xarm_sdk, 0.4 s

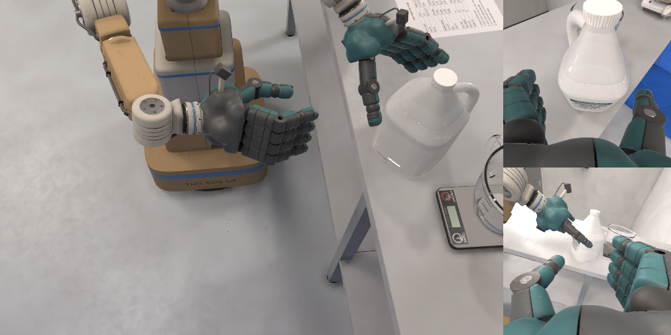R 624 218 1077, -12 97 -20, 97 16 20, 90, tips 0 -59 180, 43 57 184, 14 57 184, -14 57 184, -43 57 184. L 539 479 1009, 59 54 -60, 69 -72 3, 156, tips 0 108 173, 43 -103 177, 14 -103 177, -14 -103 177, -43 -103 177. Camera 1162 98 1852, -48 4 -88, 9 100 -1
right.set_servo_cartesian([624.3, 218.3, 1077.3, 134.4, -73.8, 143.9])
right.set_gripper_position(488)
right.move_thumb(0.0, -58.8, 180.4)
right.move_index(42.7, 56.9, 183.6)
right.move_middle(14.2, 56.9, 183.6)
right.move_ring(-14.2, 56.9, 183.6)
right.move_little(-42.7, 56.9, 183.6)
left.set_servo_cartesian([538.5, 479.4, 1009.1, 177.2, -53.1, 46.0])
left.set_gripper_position(850)
left.move_thumb(0.0, 108.1, 173.4)
left.move_index(42.7, -103.1, 177.4)
left.move_middle(14.2, -103.1, 177.4)
left.move_ring(-14.2, -103.1, 177.4)
left.move_little(-42.7, -103.1, 177.4)

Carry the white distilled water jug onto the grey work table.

right.set_servo_cartesian([624.3, 218.5, 1077.2, 134.4, -73.8, 143.9])
right.set_gripper_position(491)
right.move_thumb(0.0, -58.7, 180.6)
right.move_index(42.7, 57.1, 183.8)
right.move_middle(14.2, 57.0, 183.5)
right.move_ring(-14.2, 57.0, 183.5)
right.move_little(-42.7, 57.1, 183.8)
left.set_servo_cartesian([506.0, 459.4, 1081.8, 177.3, -54.0, 43.2])
left.move_thumb(0.0, 109.1, 172.6)
left.move_index(42.7, -104.7, 176.7)
left.move_middle(14.2, -104.3, 176.5)
left.move_ring(-14.2, -104.3, 176.5)
left.move_little(-42.7, -104.3, 176.5)
